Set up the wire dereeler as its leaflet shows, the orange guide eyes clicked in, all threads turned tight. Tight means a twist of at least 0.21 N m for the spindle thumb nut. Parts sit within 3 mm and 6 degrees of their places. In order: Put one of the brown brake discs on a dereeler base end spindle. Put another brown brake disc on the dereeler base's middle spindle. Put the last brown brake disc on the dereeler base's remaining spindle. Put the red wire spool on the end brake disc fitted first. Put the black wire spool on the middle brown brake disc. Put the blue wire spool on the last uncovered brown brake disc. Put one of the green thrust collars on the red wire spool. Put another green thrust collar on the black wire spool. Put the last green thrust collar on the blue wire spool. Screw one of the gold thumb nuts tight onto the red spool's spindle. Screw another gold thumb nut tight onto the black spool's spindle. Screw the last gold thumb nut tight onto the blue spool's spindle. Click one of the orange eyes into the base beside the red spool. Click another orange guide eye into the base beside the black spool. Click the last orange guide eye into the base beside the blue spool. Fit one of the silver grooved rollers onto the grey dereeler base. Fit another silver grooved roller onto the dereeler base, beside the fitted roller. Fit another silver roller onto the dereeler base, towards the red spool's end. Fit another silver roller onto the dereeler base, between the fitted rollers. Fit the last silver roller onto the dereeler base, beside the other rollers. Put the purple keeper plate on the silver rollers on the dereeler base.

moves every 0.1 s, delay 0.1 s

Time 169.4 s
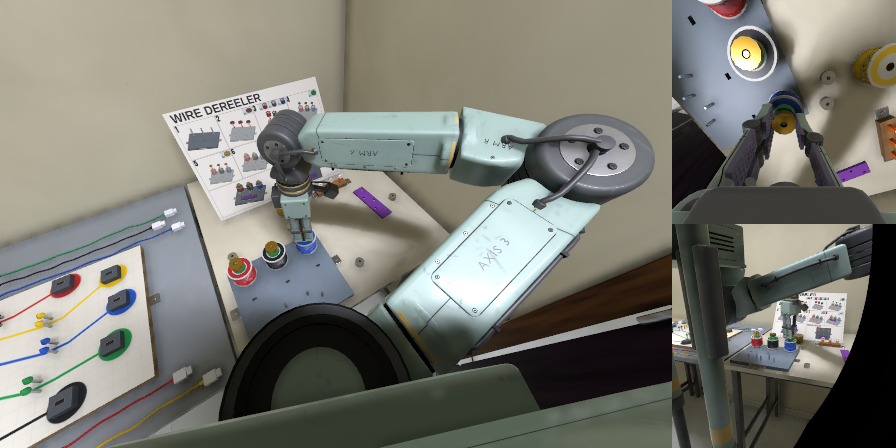C554 R481616332500600500491500600027e566545302 E490554

R500500500500467500500
R500500500500453500500
R500500500500446500500e504523507
R500500500500441500500
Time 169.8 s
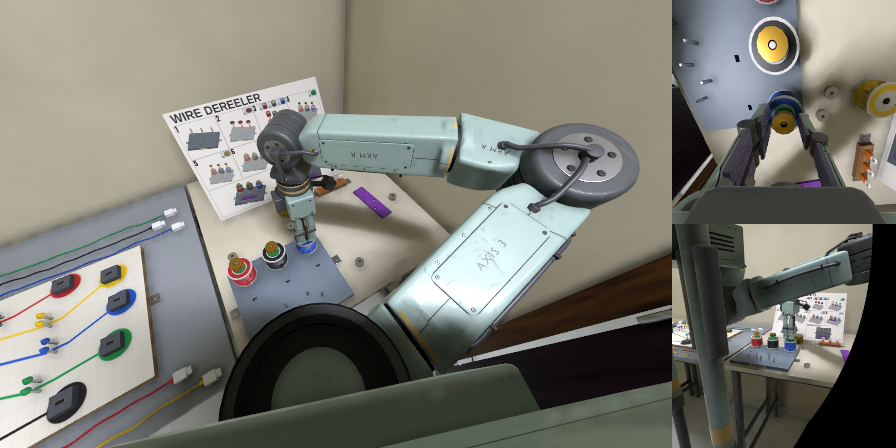C554 R481616332500600500451500587039e567549304 E490554

R500500500500441500500
R500500500500441500500
R500500500500439500500
R500500500500440500500
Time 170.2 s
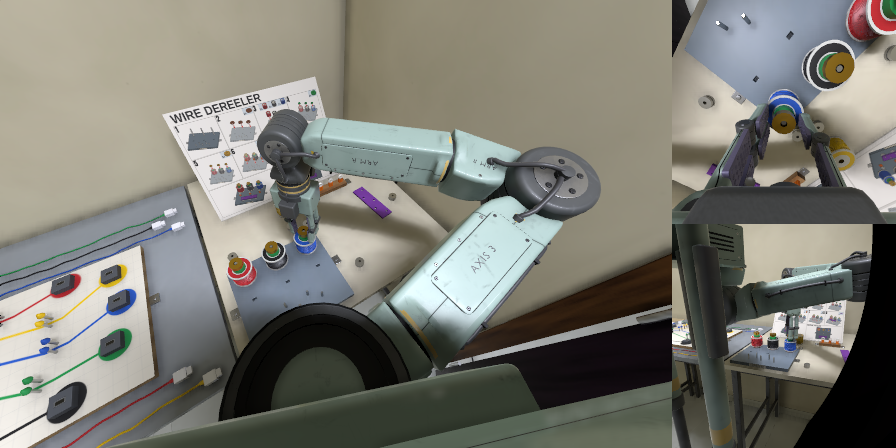C554 R481616332500600500402500518038e568558306 E490554

R500501500500442500500e501521505
R500501500500441500500
R500500500500441500500e499511503
R500500500500441500500e501497499
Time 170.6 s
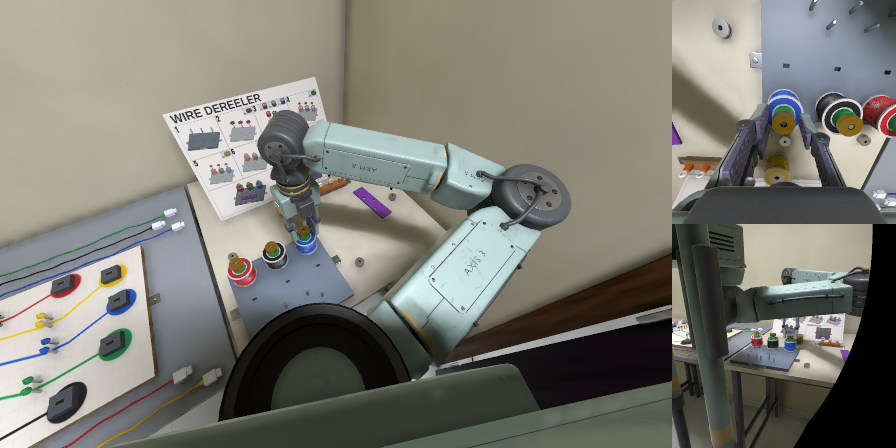C554 R481616332500600500424500435038e568567309 E490554

R500500500500440500500
R500500500500440500500e500500500
R500500500500442500500e500496499
R500500500500441500500
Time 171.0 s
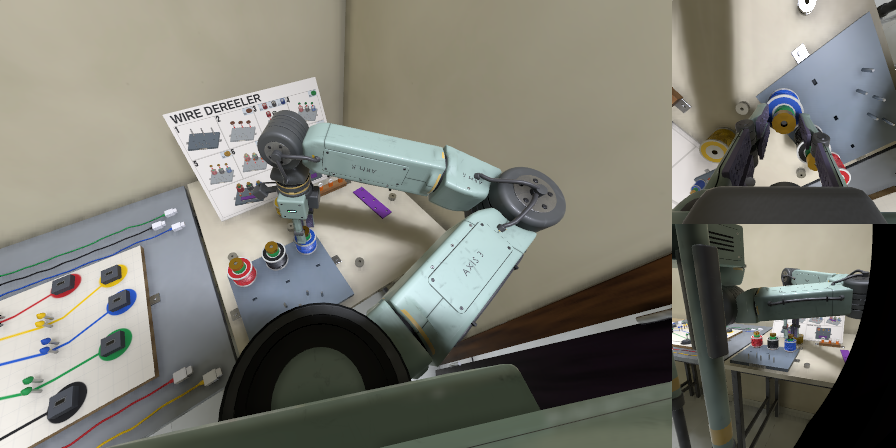C554 R481616332500600500502500400038e567567309 E490554

R500500500500441500500e500505501
R500500500500441500500e500496499
R500500500500441500500
R500500500500440500500e500501500
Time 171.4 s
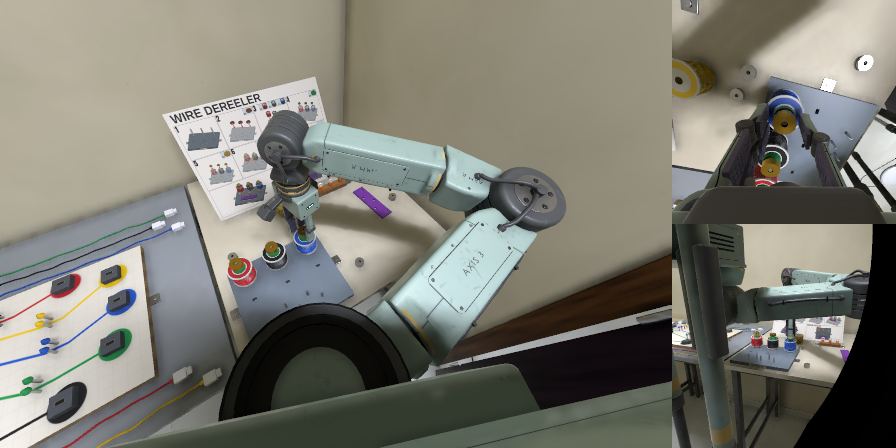C554 R481616332500600500579500438038e568567309 E490554

R500500500499442500500e501496499
R500500500500440500500
R500500500500440500500e500504501
R500500500500440500500e500495499
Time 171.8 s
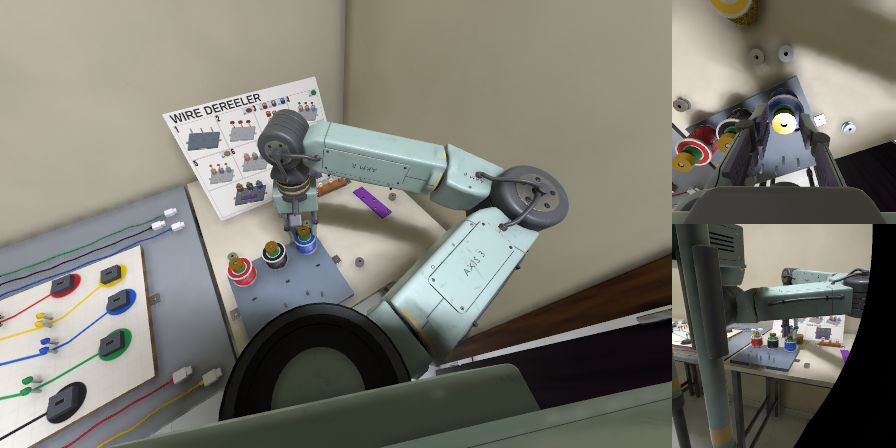C554 R481616332500600500598500521038e568568309 E490554

R500500500500448500487
R500500500500480500500
R500500500500518500500
R500500500500543500500
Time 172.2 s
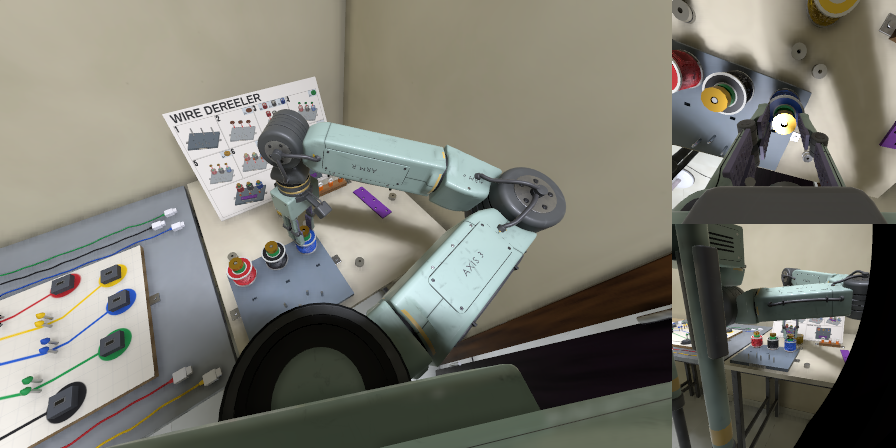C554 R481616332500600500564500576033e567568309 E490554

R500500499500555500500
R500500499500560500500e499479495
R500500499500560500497
R500500499500560500500
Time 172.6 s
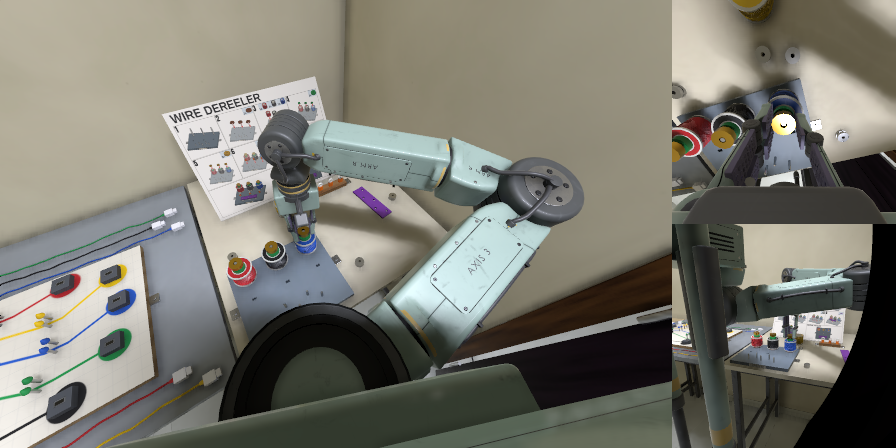C554 R481616332500600500599500513028e568561307 E490554

R499500499500559500500
R499500500500560500500
R499500500500559500500
R499500500500559500500
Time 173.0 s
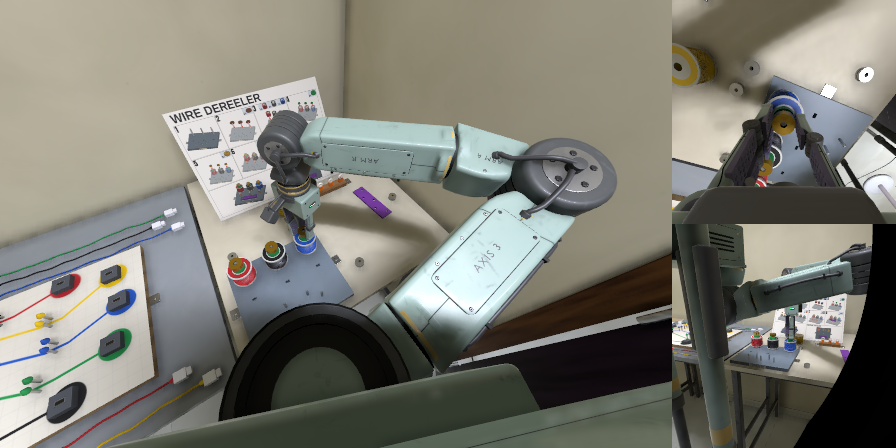C554 R481616332500600500573500431027e567552305 E490554

R499500500500559500500e499493498
R499500500500560500500
R499500500500560501500e501502500
R499500501500559500500e502501500
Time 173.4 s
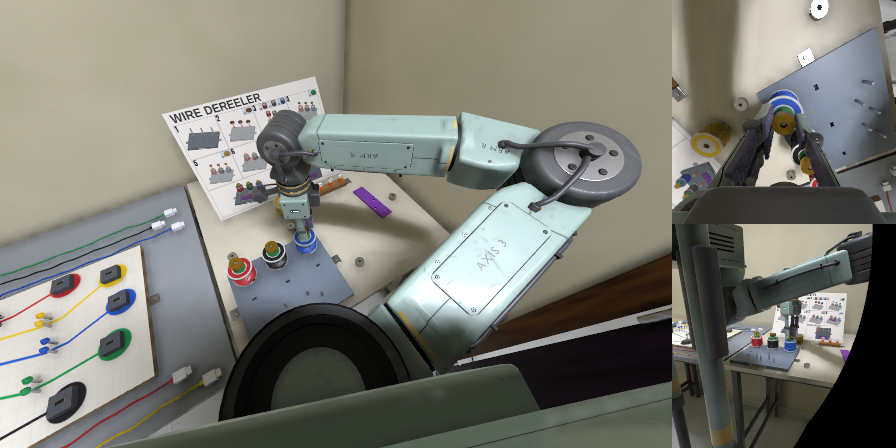C554 R481616332501600500493500400027e566546303 E490554

R499500501500560500500e500501501
R499500501500560500500e500499500
R499500501501560500500e501503501
R500500501501559500500e500501500
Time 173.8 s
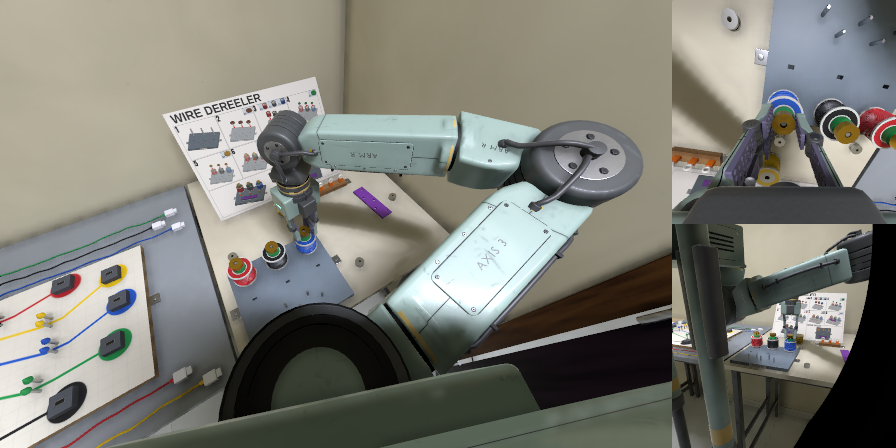C554 R481616332500600499418500442027e566547303 E490554

R500500501500561500500e500498499
R500500501500560500500e500500500
R500500501500560500500e500501500
R500500501500560500500e500503501
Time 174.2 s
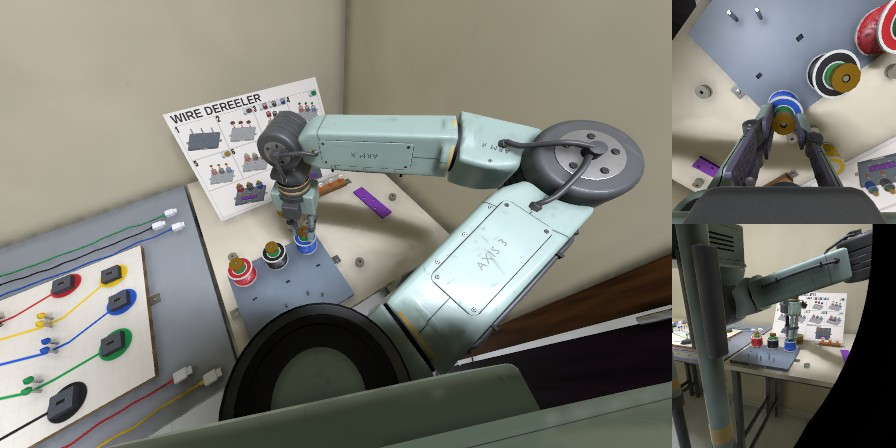C554 R481616332500600500403500526027e567547303 E490554

R500500501500560499500e499494499
R501500500500560499500e497487496
R501500500500555499500e500497499
R501500500500535500500
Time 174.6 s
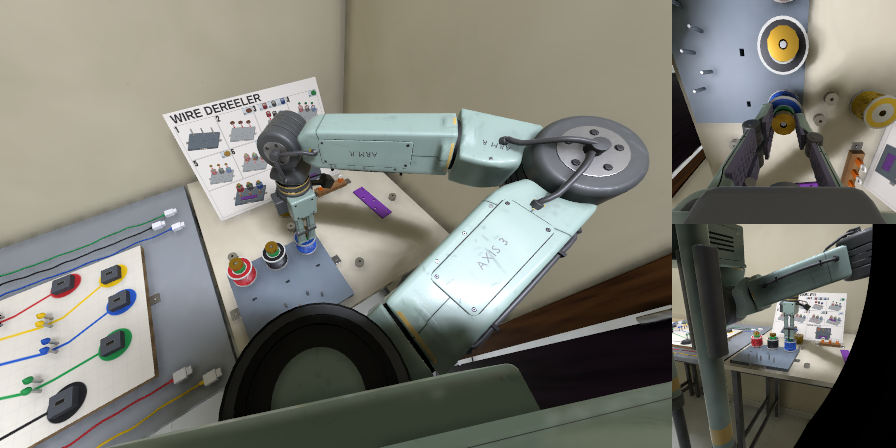C554 R481616332500600500459500591027e566545302 E490554

R501500500500513500500
hold
hold
R500500500500484500511e501509503
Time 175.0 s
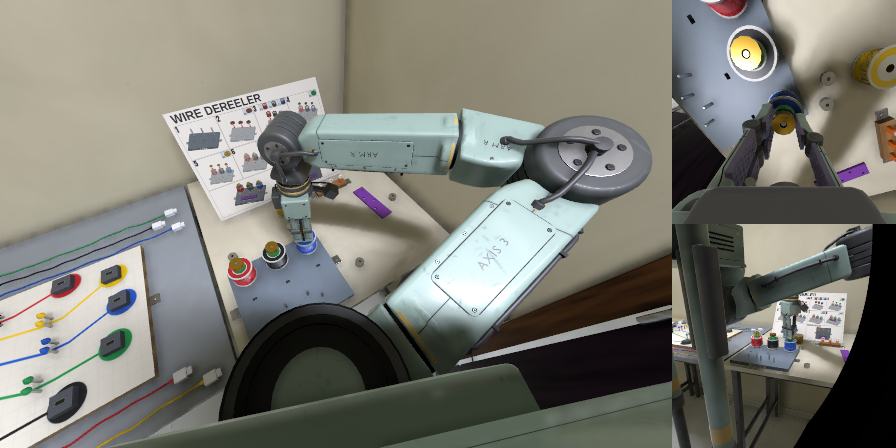C554 R481616332500600500490500599027e566545303 E490554

R500500500500467500500
R500500500500454500500
R500500500500445500500
R500500500500441500500e502522507
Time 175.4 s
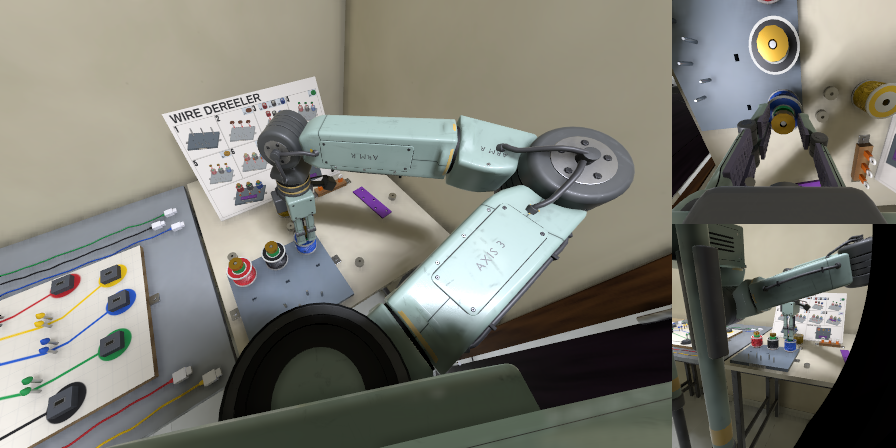C554 R481616332500600500450500587039e567550304 E490554

R500500500500441500500
R500500500500442500500
R500500500500442500500
R500500500500440500500e499520506
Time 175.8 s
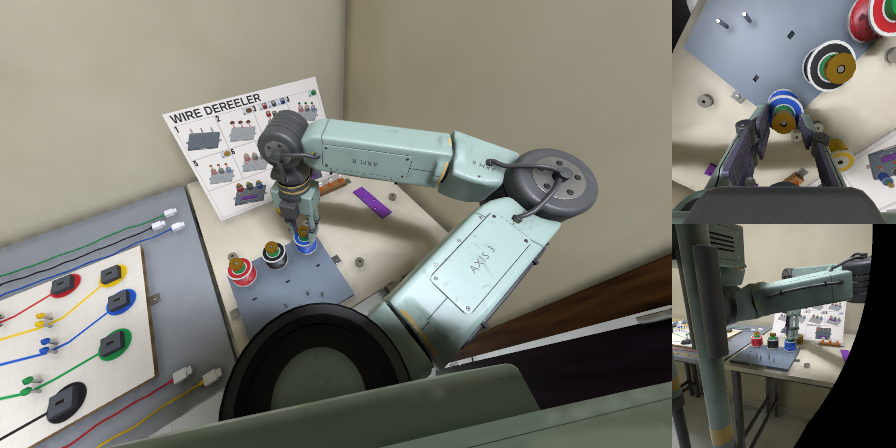C554 R481616332500600500401500517039e568559307 E490554

R500501500500440500500
R500500500500441500500
R500500500500440500500
R500500500500441500500e500499500
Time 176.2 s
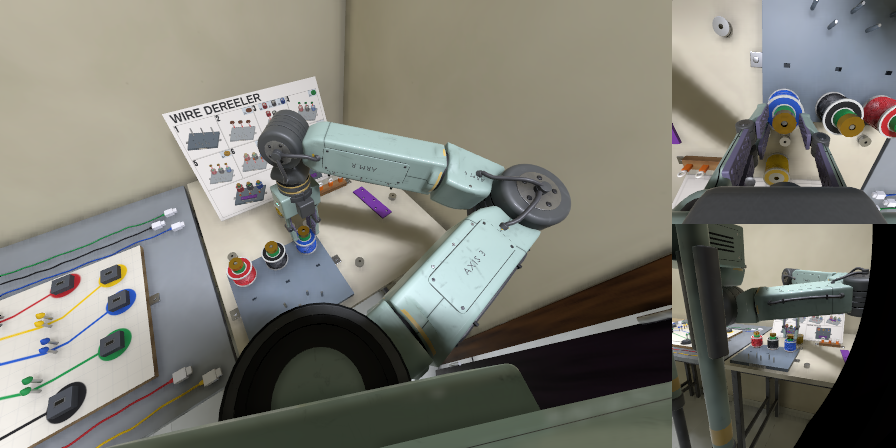C554 R481616332500600500425500434038e567567309 E490554

R500500500500441500500
R500500499500441500500e501498499
R500501500500441500500e502496498
R500500500500441500500
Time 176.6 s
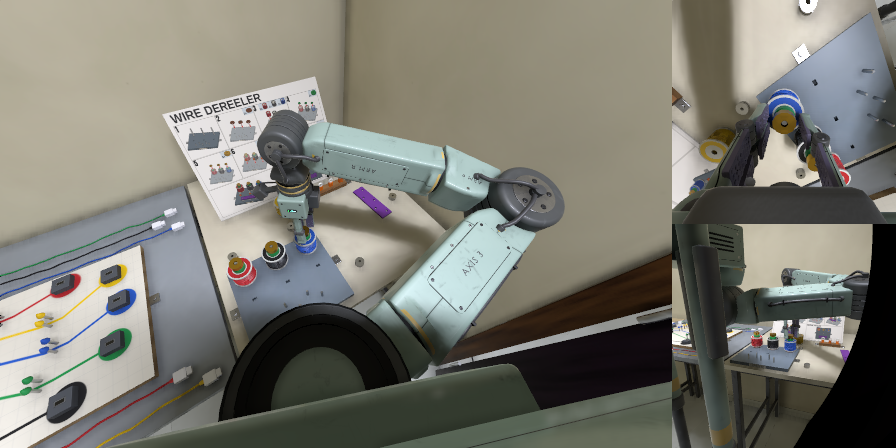C554 R481616332500600500504500400038e567568309 E490554

R500499500500442500500e500504501
R500500500500441500500e500496499
R500500500500441500500
R500500500499441500500e499506502
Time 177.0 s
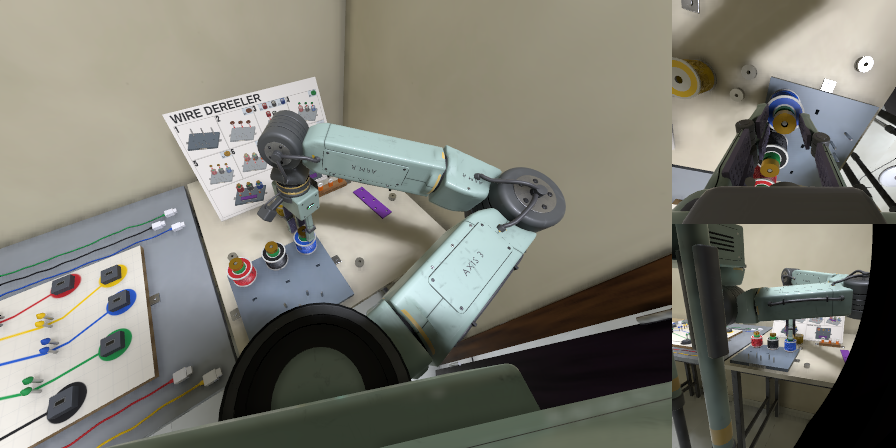C554 R481616332500600500579500439038e568567309 E490554

R500500500499441500500e501495499
R500500500500441500500
R500500500500440500500e499506502
R500501500500440500500e501498499
